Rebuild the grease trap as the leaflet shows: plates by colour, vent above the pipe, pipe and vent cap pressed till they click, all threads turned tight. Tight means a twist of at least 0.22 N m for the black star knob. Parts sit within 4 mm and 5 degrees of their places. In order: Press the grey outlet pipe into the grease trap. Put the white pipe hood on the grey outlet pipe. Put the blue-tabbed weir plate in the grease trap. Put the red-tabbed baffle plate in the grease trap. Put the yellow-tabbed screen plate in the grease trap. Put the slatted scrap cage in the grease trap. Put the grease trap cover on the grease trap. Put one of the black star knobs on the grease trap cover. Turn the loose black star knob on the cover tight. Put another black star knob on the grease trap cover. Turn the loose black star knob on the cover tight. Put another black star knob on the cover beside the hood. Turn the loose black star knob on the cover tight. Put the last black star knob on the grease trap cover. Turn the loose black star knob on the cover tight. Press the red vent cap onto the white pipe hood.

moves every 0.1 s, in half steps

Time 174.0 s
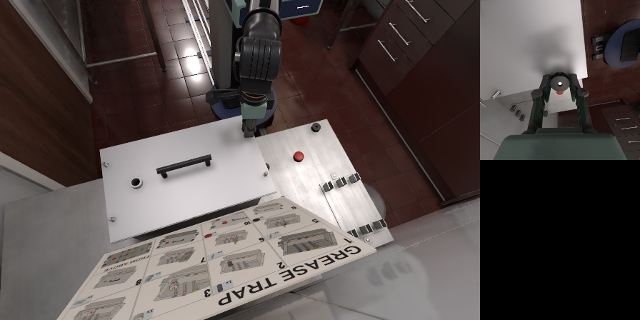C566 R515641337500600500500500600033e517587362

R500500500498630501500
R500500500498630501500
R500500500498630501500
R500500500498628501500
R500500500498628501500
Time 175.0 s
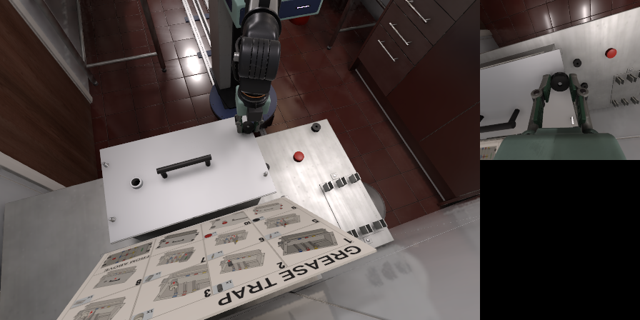C566 R515641337500600500599500512033e517587362

hold
hold
hold
hold
hold
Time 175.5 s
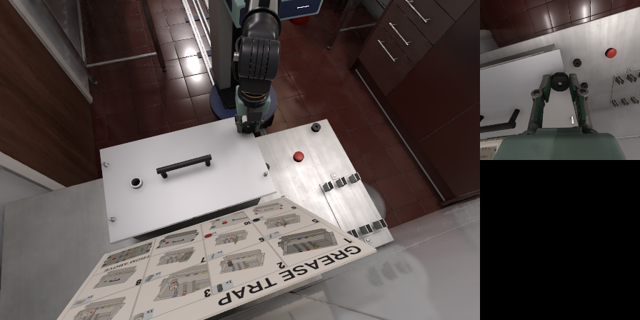C566 R515641337500600500599500512033e517587362

hold
R500500500501492502513
R500500500501478502500
R500500500501442502500
R500500500500408500500
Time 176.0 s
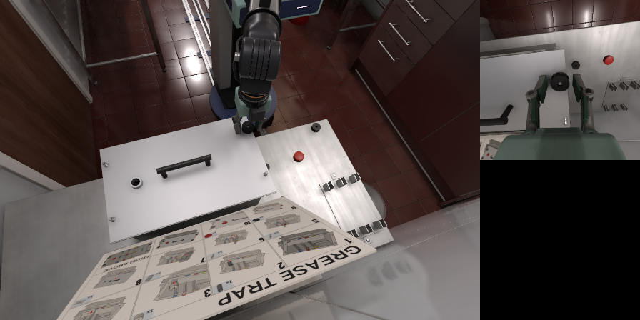C566 R515641337500600500595500532046e517587362

R500500500500384500500
R500500500500374500500
R500500500500372500500
R500500500500372500500
R500500500500372500500
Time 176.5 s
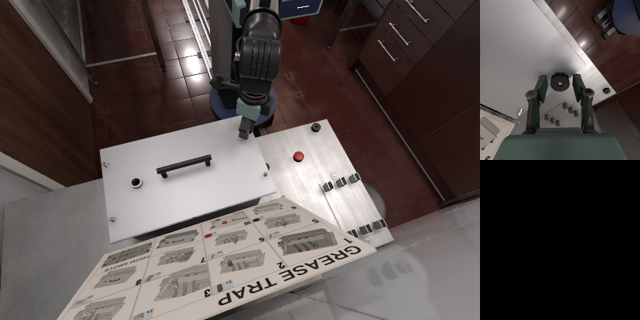C566 R515641337500600500530500595046e517587362

R500500500500372500500
R500500500500372500500
R500500500500372500500
R500500500500372500500
R500500500500372500500
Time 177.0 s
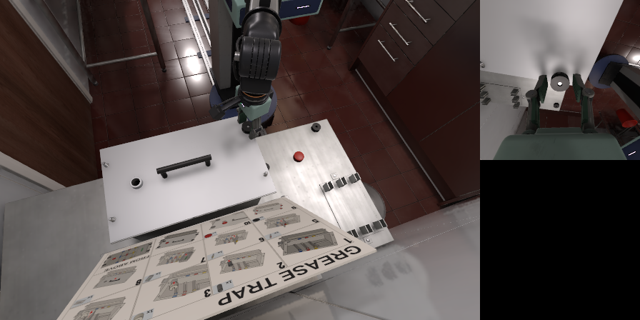C566 R515641337500600500439500579046e517587362

R500500500500372500500
R500500500500372500500
R500500500501372502500
R500500500501372502500
R500500500501372502500
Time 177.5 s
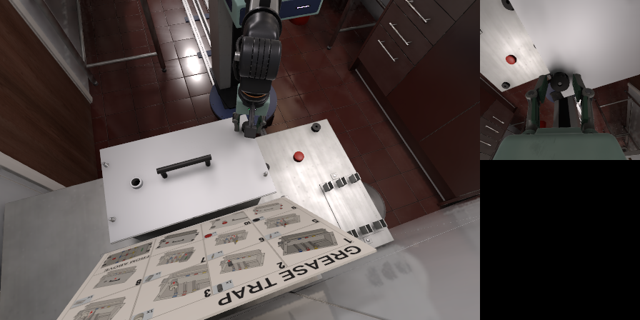C566 R515641337500600500400500495046e517587362

R500500500500372500500
R500500500502372499500
R500500500500372500500
R500500500500372500500
R500500500500372500500
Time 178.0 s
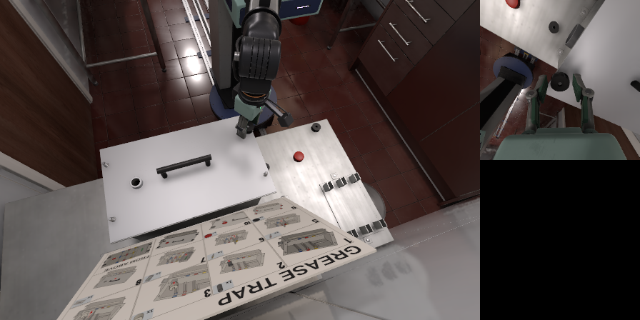C566 R515641337500600500448500415046e517587362

R500500500500372500500
R500500500500372500500
R500500500500372500500
R500500500501372502500
R500500500501372502500
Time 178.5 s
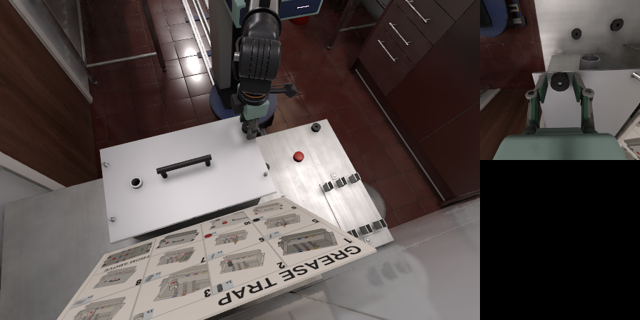C566 R515641337500600500540500408046e517587362

R500500500500378500500
R500502500500416500500
R500502500500466500460
R500502500500532500460
R500500500500584500460
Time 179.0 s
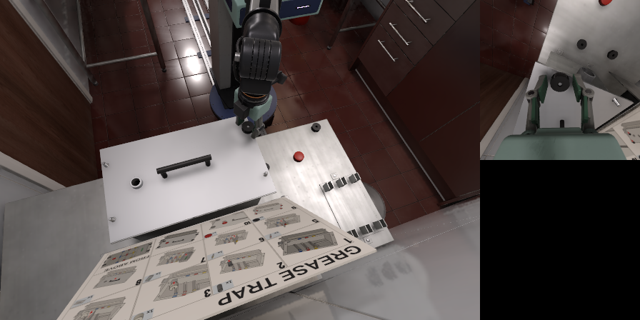C566 R515641337500600500567500426046e517587362

R500500500500614500500
R500500500500624500500
R500500500500626500460
R500500500500628500500
R500500500500630500500
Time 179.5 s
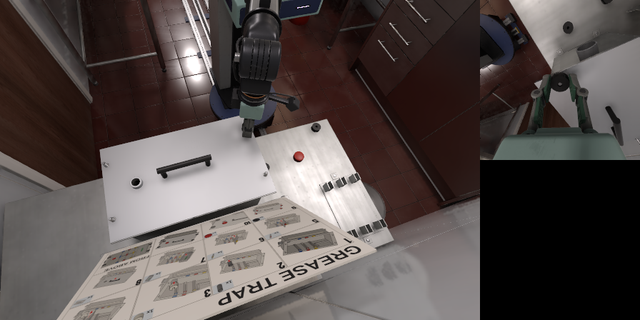C566 R515641337500600500481500402032e517587362

R500500500500630500500
R500500500498628501500
R500500500498628501500
R500500500498628501500
R500500500500628500500
